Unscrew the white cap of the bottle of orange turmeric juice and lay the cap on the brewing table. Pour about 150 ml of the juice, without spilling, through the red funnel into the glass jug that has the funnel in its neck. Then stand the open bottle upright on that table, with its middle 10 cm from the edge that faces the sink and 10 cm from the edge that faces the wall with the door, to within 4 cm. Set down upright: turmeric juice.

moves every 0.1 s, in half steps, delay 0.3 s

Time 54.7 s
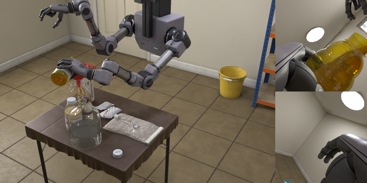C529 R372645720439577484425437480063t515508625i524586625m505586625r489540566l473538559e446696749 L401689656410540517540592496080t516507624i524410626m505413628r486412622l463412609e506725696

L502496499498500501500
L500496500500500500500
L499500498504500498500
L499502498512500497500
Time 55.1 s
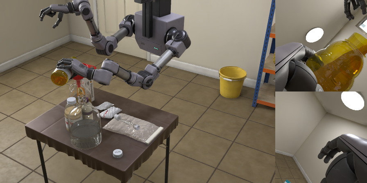C529 R372645720439577484425437480063t515508625i524586625m505586625r489540566l473538559e446696749 L401689656410540517539592494080t516507624i524410626m505413628r486412622l463412609e506725696

L501506497519500494500
L499508498523500492500
L499506498525500493500
L500504500525500493500
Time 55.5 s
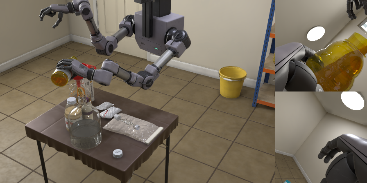C529 R372645720439577484425437480063t515508625i524586625m505586625r489540566l473538559e446696749 L401690656411541521542591504080t516507624i524410626m505413628r486412622l463412609e506726696

L501500502519500494500
L500498500511498495500
L500496500505498498500
hold
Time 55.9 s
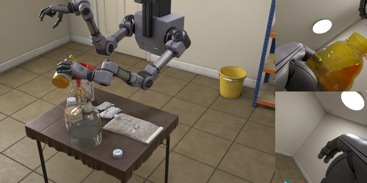C529 R372645720439577484425437480063t515508625i524586625m505586625r489540566l473538559e446696749 L401691657413541528546587518080t516507624i524410626m505413628r486412622l463412609e506727698

hold
hold
hold
hold
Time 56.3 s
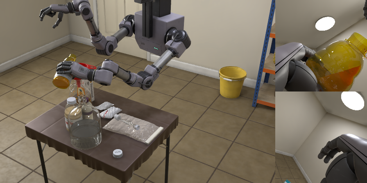C529 R372645720439577484425437480063t515508625i524586625m505586625r489540566l473538559e446696749 L401691657413541528547586521080t516507624i524410626m505413628r486412622l463412609e506728698

hold
hold
hold
hold
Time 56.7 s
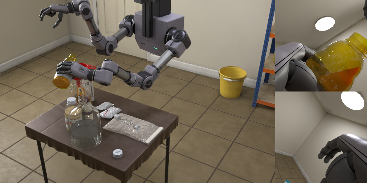C529 R372645720439577484425437480063t515508625i524586625m505586625r489540566l473538559e446696749 L401691657413541528547586521080t516507624i524410626m505413628r486412622l463412609e506728698

hold
hold
hold
hold
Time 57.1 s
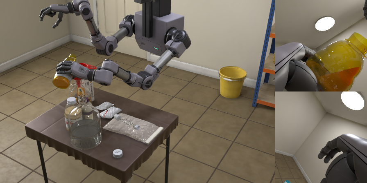C529 R372645720439577484425437480063t515508625i524586625m505586625r489540566l473538559e446696749 L401691657413541528547586521080t516507624i524410626m505413628r486412622l463412609e506728698

hold
hold
hold
hold
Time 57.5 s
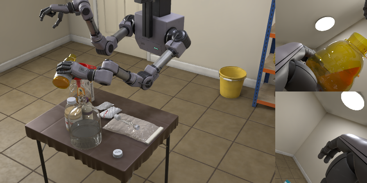C529 R372645720439577484425437480063t515508625i524586625m505586625r489540566l473538559e446696749 L401691657413541528547586521080t516507624i524410626m505413628r486412622l463412609e506728698

hold
L514498496502502499500
L531500495505502498500
L553506496513504494500
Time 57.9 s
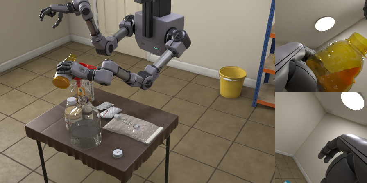C529 R372645720439577484425437480063t515508625i524586625m505586625r489540566l473538559e446696749 L401691657413541528547586521080t516507624i524410626m505413628r486412622l463412609e506728698

L572514499523508492500
L584520502528510490500
L588524505529510487500
L589528509531512486500
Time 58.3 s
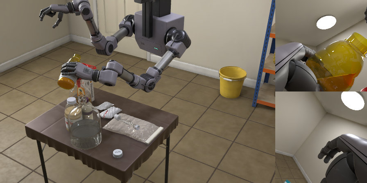C529 R372645720439577484425437480063t515508625i524586625m505586625r489540566l473538559e446696749 L412693657416541535551582528080t516507624i524410626m505413628r486412622l463412609e512734697

L590530511531512486500
L591532512529512487500
L589534513526512489500
L589536513525510487500
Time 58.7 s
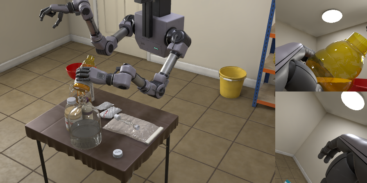C529 R371645720439577484425437480063t515508625i524586625m505586625r489540566l473538559e445696749 L431699659423539550561568541080t516507624i524410626m505413628r486412622l463412609e528744694

L589538513525510487500
L588538516525510487500
L588540516524510485500
L586540517522510486500
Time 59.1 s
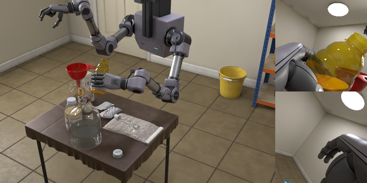C529 R372645720439578484425437480063t515508625i524586625m505586625r489540566l473538559e445696749 L453708663431534564570552549080t516507625i524410626m505413628r486412622l463412609e550749691

L585542515522510486500
L585544515522510486500
L586546517522510486500
L584546518522510486500
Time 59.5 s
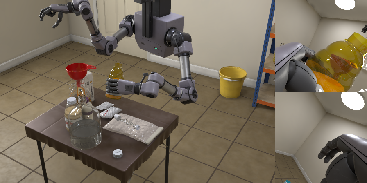C529 R372645720439578484425437480063t515508625i524586625m505586625r489540566l473538559e445696749 L469716667438530572577537551080t516506625i524410626m505413628r486412622l463412609e578747688

L584546518523510483500
L583548516521510484500
L582550517518510486500
L578552518513512490500
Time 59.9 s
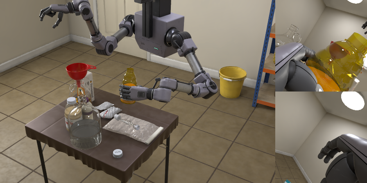C529 R372645720439578484425437480063t515508625i524586625m505586625r489540566l473538559e445696749 L488726672446523581584520550080t516506625i524410626m505413628r486412622l463411609e604732686

L578554518508512492500
L577558516505514496500
L574560515503514497500
L564562516501514497500
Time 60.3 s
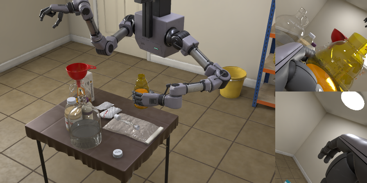C529 R372645720439577484425437480063t515508625i524586625m505586625r489540566l473538559e446696749 L505737676454518587589508545080t516506625i524410626m505413628r485411622l463411609e617715685

L554564513502514499500
L534558509502510499500
L518544505502506499500t502459501
L507530501502502499500
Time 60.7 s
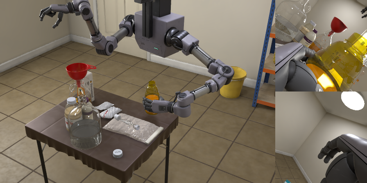C529 R372645720439577484425437480063t515508625i524586625m505586625r489540566l473538559e446696749 L519751680463516591593506537080t515506625i524410626m505413628r485411622l463411609e620716688

L502520499504500498500
L499514498
L499510498502500499500
L500510500
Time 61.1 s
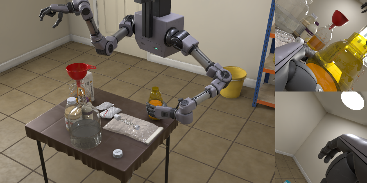C529 R372645720439577484425437480063t515508625i524586625m505586625r489540566l473538559e446696749 L522758681465514592594504535079t516505625i524409626m505413628r485411622l463411609e619723692

hold
hold
L501510502501500497500t499480503i499509501m500512498r500503500
Lt499500500i500501500m500501500r500500501l500499500
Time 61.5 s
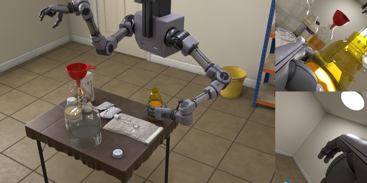C529 R372645720439577484425437480063t515508625i524586625m505586625r489540566l473538559e446696749 L522759680465514593594504535079t518505625i524409626m505413628r486411622l463412609e618725692

Lt499500500i500500501m500499500r500499500
Lt499498500i500501500
Lt499496500i500500501m500500499r500499500l500499500
Lt499496500m500499500
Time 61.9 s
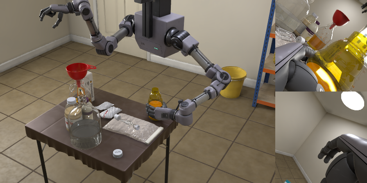C529 R372645720439577484425437480063t515508625i524586625m505586625r489540566l473538559e446696749 L522759680465514593594504535087t519511623i525407626m505411628r485410622l463411609e618725692

Lt499501498i500496500m500496499r500495500l499496499
Lt497510495i501488497m500489498r499487499l498492496
Lt496518492i502482494m500483498r498481497l497485492
Lt496520486i502482492m500481495r498481494l497485492
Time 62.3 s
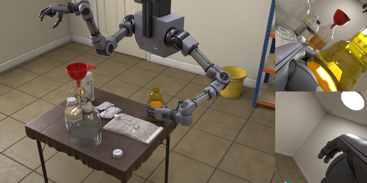C529 R372645720439577484425437480063t515508625i524586625m505586625r489540566l473538559e446696749 L522759680465514593594504535090t519511622i525403626m505408628r485407622l463408608e618725693

Lt499511492i501490494m500484493
Lt499509495m500490494r499493496l499494495
Lt499508495
hold
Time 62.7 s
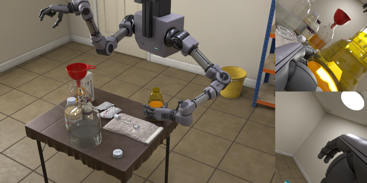C529 R372645720439577484425437480063t515508625i524586625m505586625r489540566l473538559e446696749 L522760681465514593594503535096t516522617i527384619m505387622r483385617l459392600e618726693

L502498495t500500498l499497498
L505496487
L507492477t500499499l499496497
L509490472t500499500l500498498
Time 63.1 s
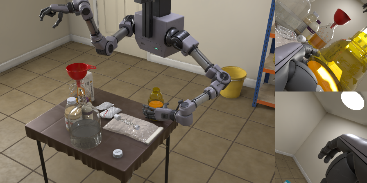C529 R372645720439577484425437480063t515508625i524586625m505586625r489540566l473538559e446696749 L522760680465513593594503535096t515531612i527383618m505382619r483382615l459391598e618725693

L514488463t500500502
L518484451t500501502
L522478440t500500503
L525470432t500499502
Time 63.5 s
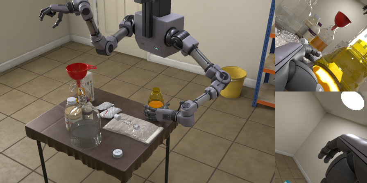C529 R372645720439577484425437480063t515508625i524586625m505586625r489540566l473538559e446696749 L524758674465514593594503535096t515529612i527383618m505382619r483382615l458388596e617724690

L526462434t500497502
L524454439
L520448447t500496501
L517442455
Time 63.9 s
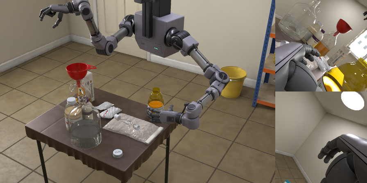C529 R372645720439577484425437480063t515508625i524586625m505586625r489540566l473538559e446696749 L529751660465514593594503535096t515528616i527383618m505382619r483382615l458388596e613722686

L513448466
L508462479
L504478489
hold
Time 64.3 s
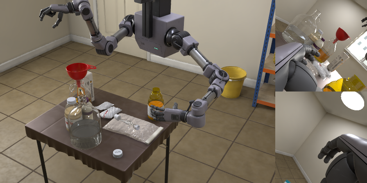C529 R372645720439577484425437480063t515508625i524586625m505586625r489540566l473538559e446696749 L533740650465514593594503535096t515524617i527383618m505382619r483382615l458388596e612717681

hold
hold
hold
hold
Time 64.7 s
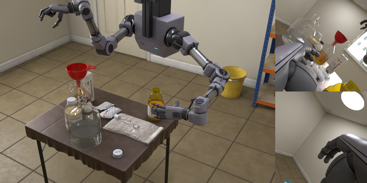C529 R372645720439577484425437480063t515508625i524586625m505586625r489540566l473538559e446696749 L534737649465514593594503535096t515523617i527383618m505382619r483382615l458388596e612715681

hold
hold
hold
hold
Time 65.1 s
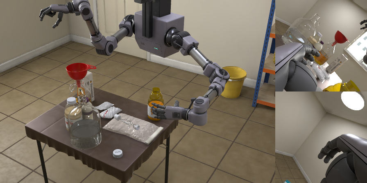C529 R372645720439577484425437480063t515508625i524586625m505586625r489540566l473538559e446696749 L534737649465514593594503535096t515523617i527383618m505382619r483382615l458388596e612715681

hold
hold
hold
hold
